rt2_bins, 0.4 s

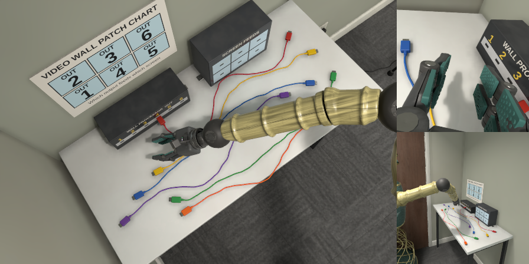R 855 57 92, 42 71 -56, 87 -50 2, 46. Base. Camera 478 51 1185, 31 -11 -94, -54 -84 -8

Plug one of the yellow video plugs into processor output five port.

0 112 141 123 124 132 181 150 128 128 128
